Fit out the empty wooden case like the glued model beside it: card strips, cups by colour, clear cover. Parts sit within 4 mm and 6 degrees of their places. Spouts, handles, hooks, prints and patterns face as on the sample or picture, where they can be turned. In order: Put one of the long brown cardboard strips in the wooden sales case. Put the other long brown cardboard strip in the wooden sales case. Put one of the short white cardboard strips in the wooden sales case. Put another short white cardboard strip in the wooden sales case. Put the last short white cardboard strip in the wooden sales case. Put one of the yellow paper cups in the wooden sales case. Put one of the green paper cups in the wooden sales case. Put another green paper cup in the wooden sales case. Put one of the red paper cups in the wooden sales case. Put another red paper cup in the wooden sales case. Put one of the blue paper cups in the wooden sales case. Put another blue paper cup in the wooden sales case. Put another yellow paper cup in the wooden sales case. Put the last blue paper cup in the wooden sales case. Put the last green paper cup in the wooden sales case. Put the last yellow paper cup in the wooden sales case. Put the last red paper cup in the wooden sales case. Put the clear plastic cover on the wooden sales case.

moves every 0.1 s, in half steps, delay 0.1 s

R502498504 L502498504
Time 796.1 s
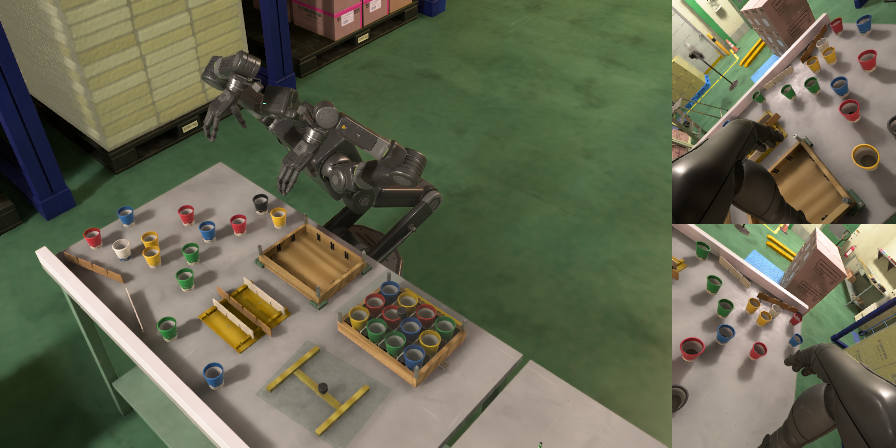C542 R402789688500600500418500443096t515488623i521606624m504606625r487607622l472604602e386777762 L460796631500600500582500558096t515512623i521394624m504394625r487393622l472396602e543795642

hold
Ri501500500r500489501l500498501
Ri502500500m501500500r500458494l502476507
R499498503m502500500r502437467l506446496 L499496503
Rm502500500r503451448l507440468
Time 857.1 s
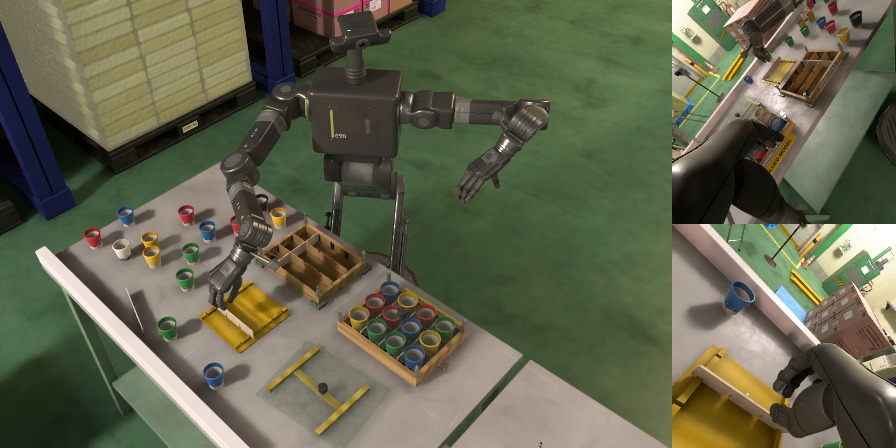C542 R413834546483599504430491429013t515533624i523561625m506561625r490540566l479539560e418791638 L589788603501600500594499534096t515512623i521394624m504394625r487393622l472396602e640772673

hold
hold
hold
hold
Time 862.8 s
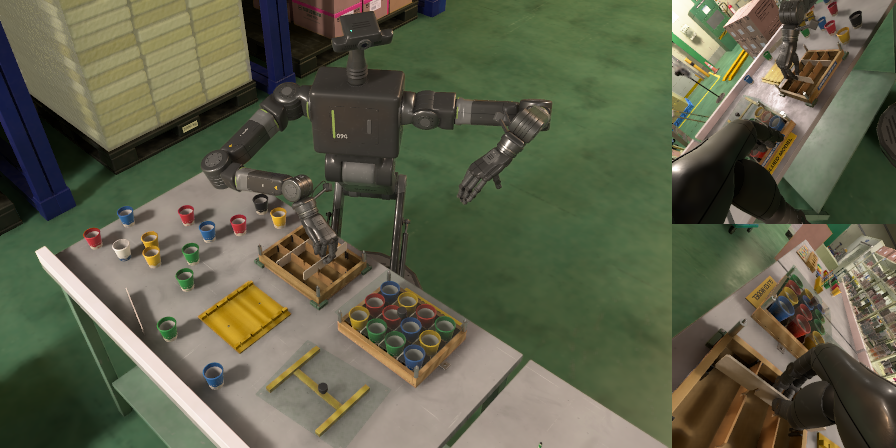C542 R480836589495598483569491428000t515540624i524553626m506554625r490542556l478542551e398801654 L590788603500600500594500534096t515512623i521394624m504394625r487393622l472396602e640772672

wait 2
R496500502501500497500
R495504504501498497500
R495508504501498497500
R497510503
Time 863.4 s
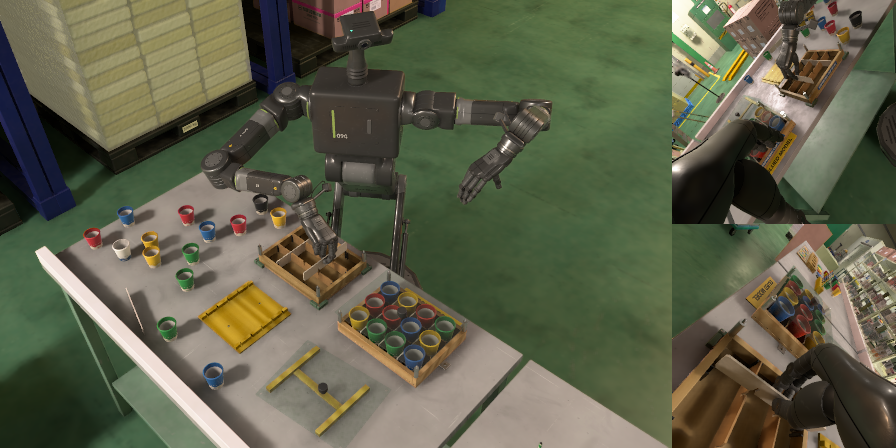C542 R480836589496599484570491429000t515540624i524553626m506554625r490542556l478542551e398801654 L590788603500600500594500534096t515512623i521394624m504394625r487393622l472396602e640772672

R498512501
R498514501
R498514501
R499514503t500509497m500496499r500501499
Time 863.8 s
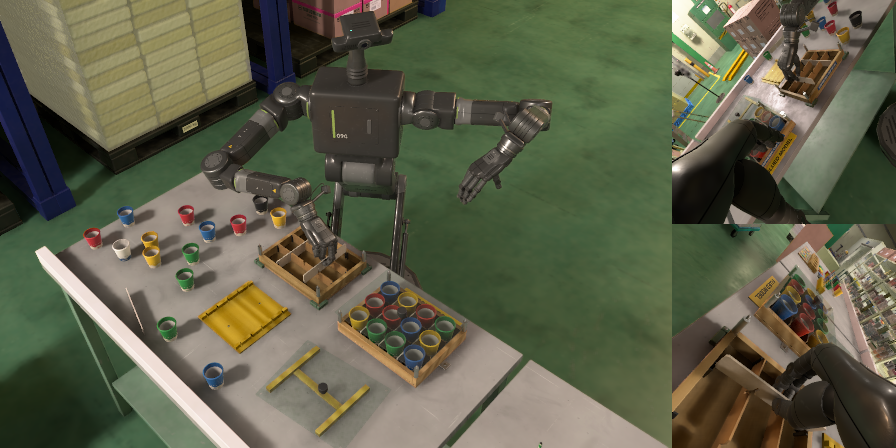C542 R480838589497599484570491429000t515540624i524553626m506554625r490542556l478542551e398802655 L590788603500600500594500534096t515512623i521394624m504394625r487393622l472396602e640772672

hold
hold
hold
R498504501t501513495i498492497m500494497r500500501
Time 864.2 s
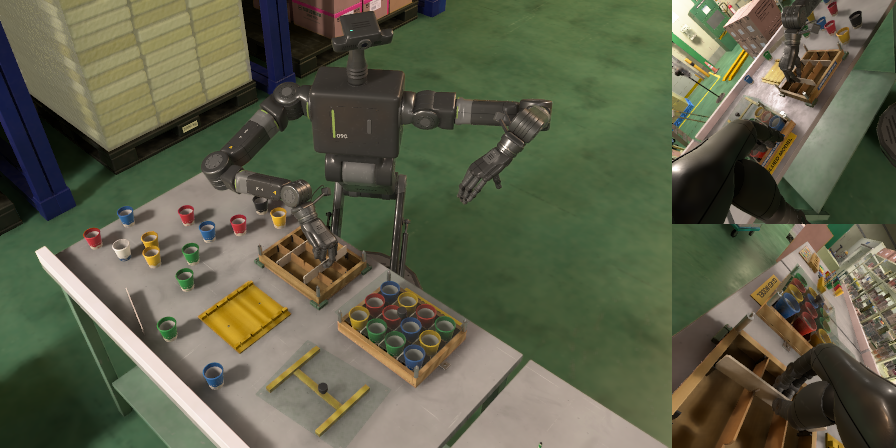C542 R480840589497599484570491429000t514540624i524553626m506554625r490543555l478542551e398803655 L590788603500600500594500534096t515512623i521394624m504394625r487393622l472396602e640772672

R498506501t502517493i498491496m500493496
R498510501
R498510501
R498512501m499493497r500500499
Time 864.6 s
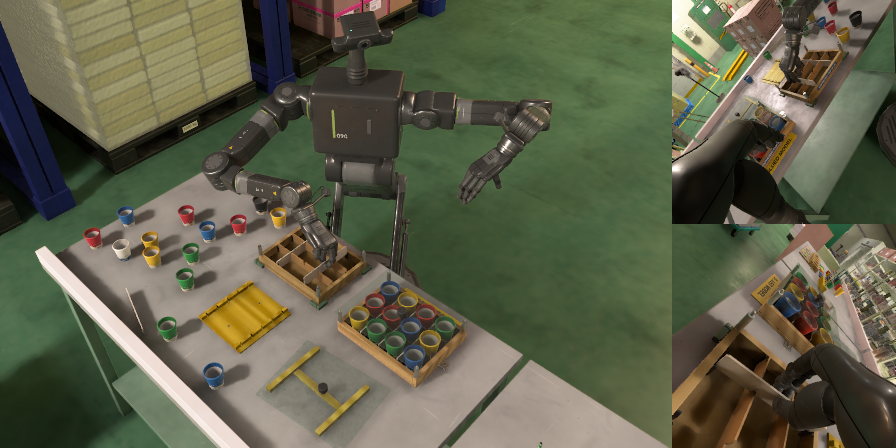C542 R480841589497599484570491429000t514540624i524553625m507553625r490543556l478542551e398804655 L590788603500600500594500534096t515512623i521394624m504394625r487393622l472396602e640772672

R498512501
R498510501
R498512501
R497512499
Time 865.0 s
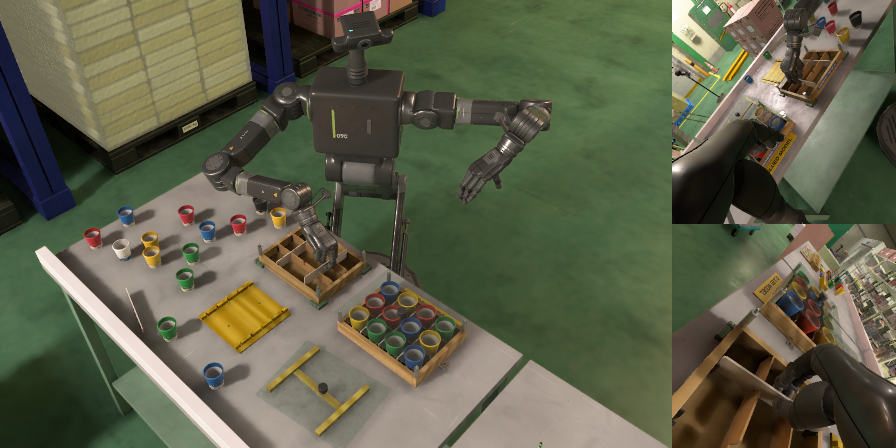C542 R480843589497599484570491429000t514540624i524553625m506554625r490543556l478542551e398805656 L590788603500600500594500534096t515512623i521394624m504394625r487393622l472396602e640772672

R497512499
R498510501
R498510501
hold
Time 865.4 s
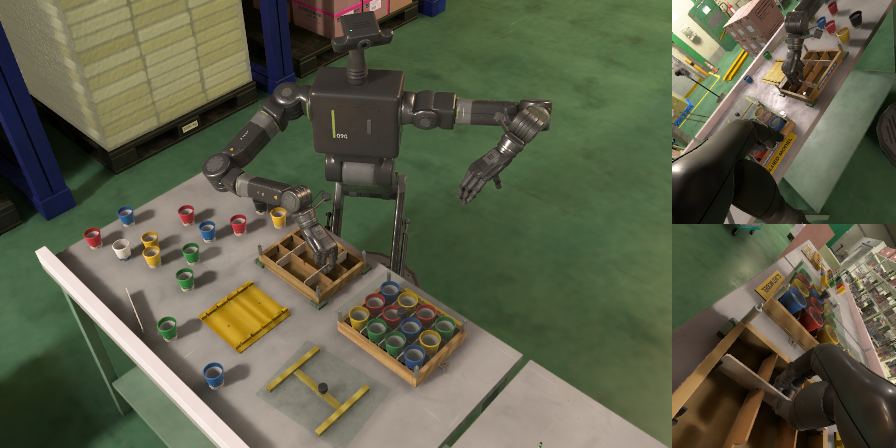C542 R480845589497599484570491429000t514540624i524553625m506554625r490543556l478542551e398806656 L590788603500600500594500534096t515512623i521394624m504394625r487393622l472396602e640772672

R498504501
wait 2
Rt501509497i499495498m500496498
Rt501500500i500500501m500499500
Rt500499500i500501500m500501500
Rt500499500i500502500m500502500
Rt500498500i500502499m500503500
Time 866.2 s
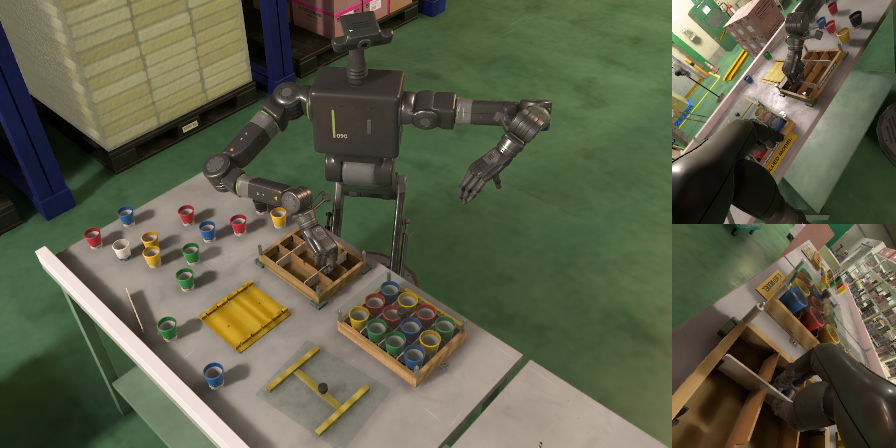C542 R480846589497599484570491429000t514539624i525554626m506554625r490543556l478542551e398806656 L590788603500600500594500534096t515512623i521394624m504394625r487393622l472396602e640772672

R498498501t500498500i500503500m500503500
Rt500495500i500506500m500505500r500500503l500499503
Rr500499503
Ri499503500r500498507l501498506
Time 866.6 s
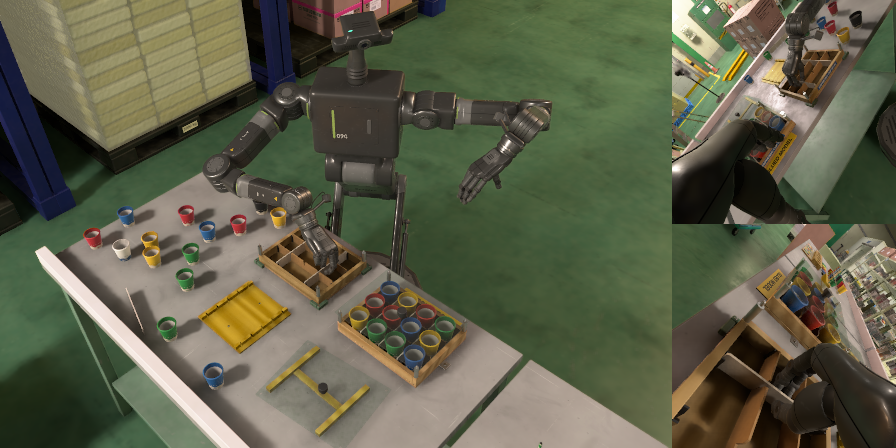C542 R480846589497599484570491429007t514536624i524558625m506558625r490543556l478542551e398806656 L590788603500600500594500534096t515512623i521394624m504394625r487393622l472396602e640772672

Rt501499500r500499504l500499504
Rr500500504l500500503
R498496501r500500502l500500502
R496484502r500500502
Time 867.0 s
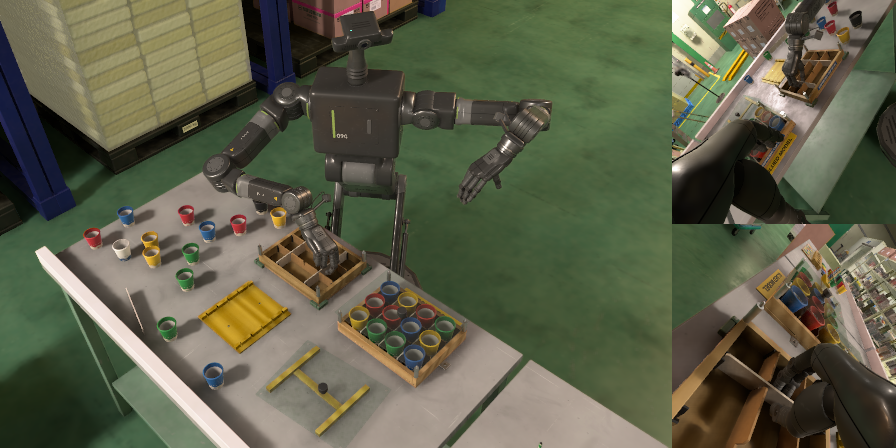C542 R480846589497599484570491429013t515533624i524561625m506561625r490541563l478540557e398806656 L590788603500600500594500534096t515512623i521394624m504394625r487393622l472396602e640772672

R496464502499504498500r500500502
R474448496497512497500l501500501
R441444487494526496500r500499501
R406452481491538495500r500499501
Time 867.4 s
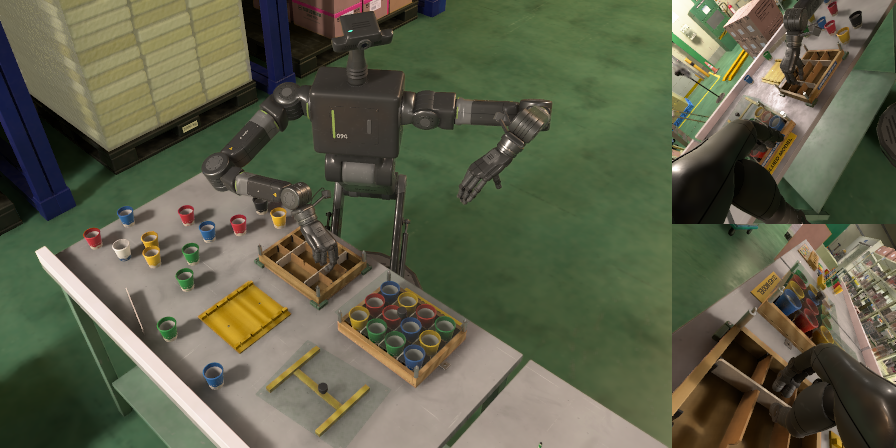C542 R479841588497599483568490428013t515533624i523561625m506561625r490541565l478540558e397804656 L590788603500600500594500534096t515512623i521394624m504394625r487393622l472396602e640772672

R388464475489542494500l500499501e450484549
R382476476489544494500e451488552
R380484472489544494500e457492552
R381488474487544495500e465498549
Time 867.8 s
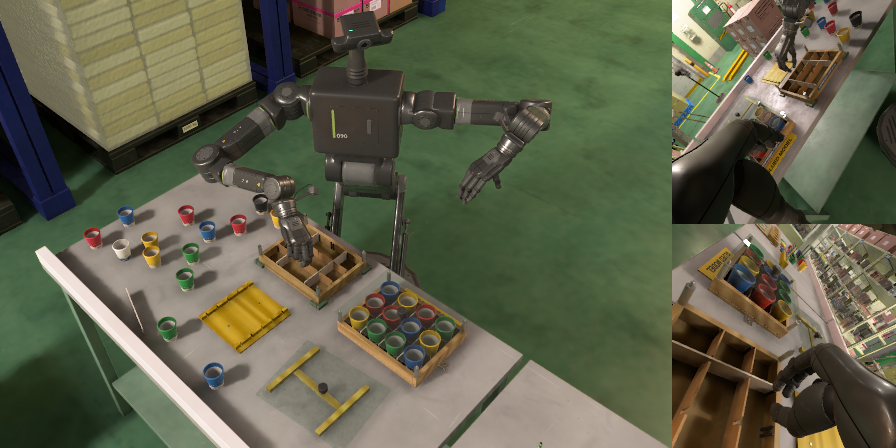C542 R460834584495597478548483414013t515533624i523561625m506561625r490540566l479539560e389801664 L590788603500600500594500534096t515512623i521394624m504394625r487393622l472396602e640772672

R380490472488542497500
R380492472487542499500
R380494472487544499500
R380494472487544499500
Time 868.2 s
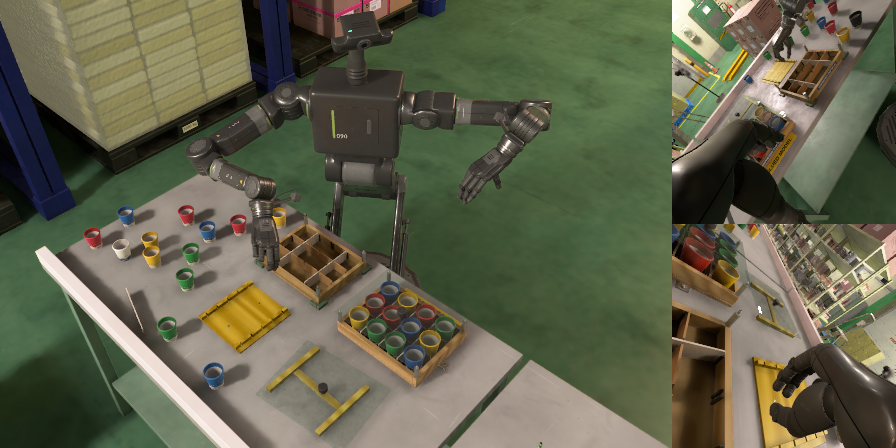C542 R438832579491596472522475406013t515533624i523561625m506561625r490540566l479539560e383801673 L590788603500600500594500534096t515512623i521394624m504394625r487393622l472396602e640772673

R383496473487544499500
R383496473487544501500e492500517
R382500472488544503500e495500509
R380498472486544504500e499502503
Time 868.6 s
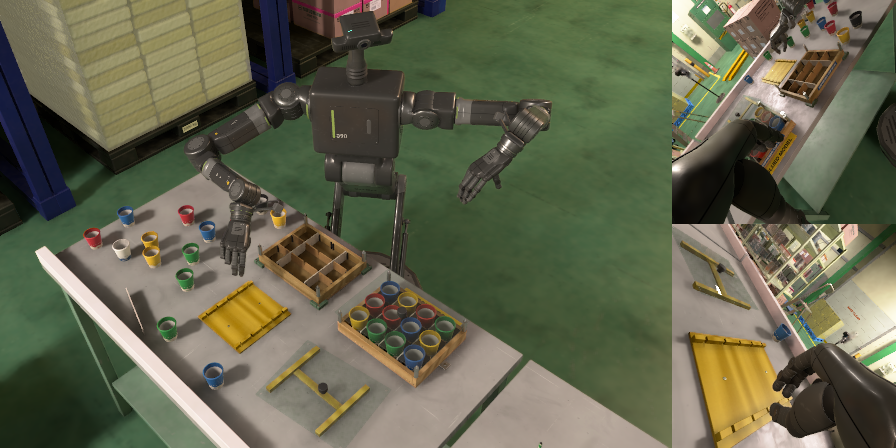C542 R416831573483593468495467406013t515533624i523561625m506561625r490540566l479539560e381802677 L590788603500600500594500534096t515512623i521394624m504394625r487393622l472396602e640772673

R382500472486544504500e505508496
R384500471487544506500e509508490
R384502471489544505500
R384504471490544507500
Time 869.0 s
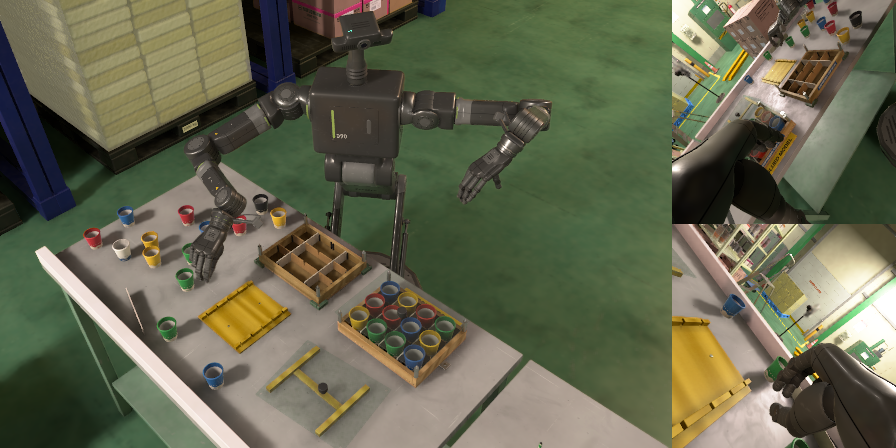C542 R393831568471590467470459414013t515533624i523561625m506561625r490540566l479539560e381802677 L590788603500600500594500534096t515512623i521394624m504394625r487393622l472396602e640772672

R386506470488542508500
R384510471489544509500
R386512470489544509500
R386516470491544510500e544502441
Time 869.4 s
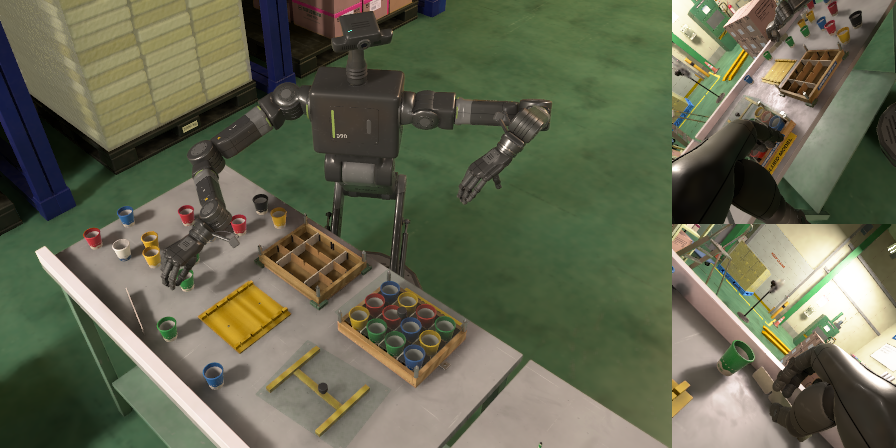C542 R371832562459586471449452428013t515533624i523561625m506561625r490540566l479539560e385805672 L590788603500600500594500534096t515512623i521394624m504394625r487393622l472396602e640772672

R389522468491542510500e554498430
R405530473491538510500e561496427
R432538480493532510500
R463532490496520506500
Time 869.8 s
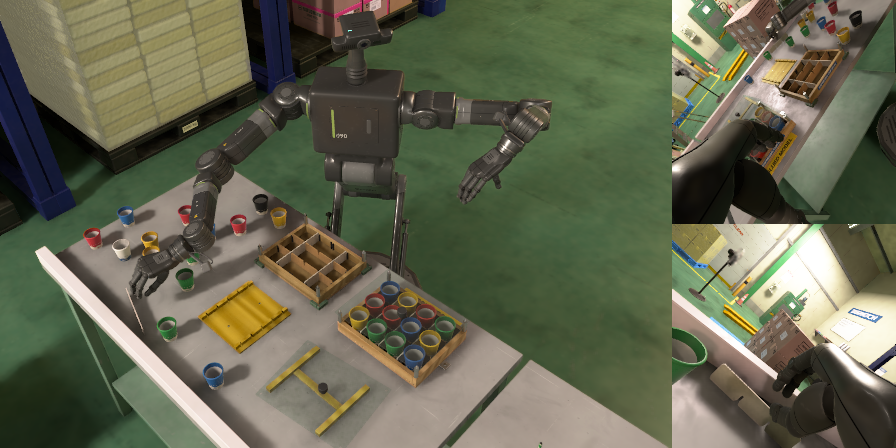C542 R350836557447582479435445447013t515533624i523561625m506561625r490540566l479539560e394805660 L590788603501600500594500534096t515512623i521394624m504394625r487393622l472396602e640772673

hold
hold
hold
hold
